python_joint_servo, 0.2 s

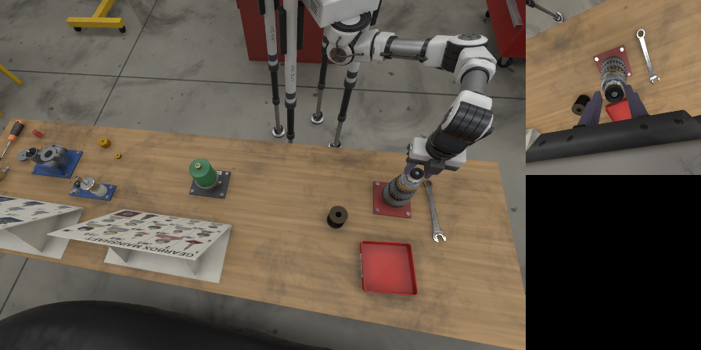R joints -42 105 72 88 75 108 164, 761 -38 1024, 0 0 -100, 57 82 0, 41. Torso joints 540. Base. Camera 943 -468 1715, -43 5 -90, 32 94 -10
arm.servo_j([-0.727, 1.838, 1.252, 1.528, 1.307, 1.886, 2.866])
arm.gripper.move(0.041)
torso.move(0.540)
base.move(0.000, 0.000, 0.000)

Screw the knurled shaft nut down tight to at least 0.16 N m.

arm.servo_j([-0.727, 1.840, 1.254, 1.527, 1.306, 1.884, 2.848])
